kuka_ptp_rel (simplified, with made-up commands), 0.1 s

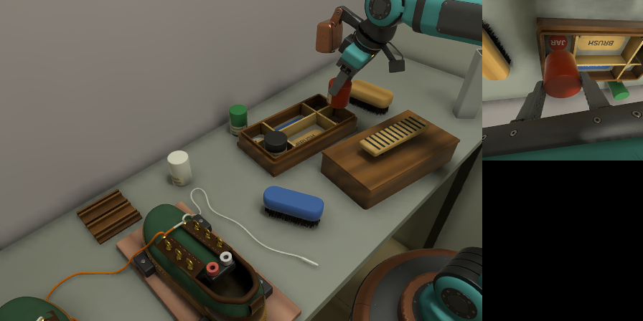R joints 10 -23 118 5 63 -14, 501 -58 137, 37 2 -93, -5 100 0, 53. Camera 128 693 629, 51 -54 -67, -75 -66 -4

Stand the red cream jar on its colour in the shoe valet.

PTP_REL {A1 -0.09, A2 -0.04, A3 0.76, A4 -0.14, A5 -0.91, A6 0.02}
GRIP(47.4)
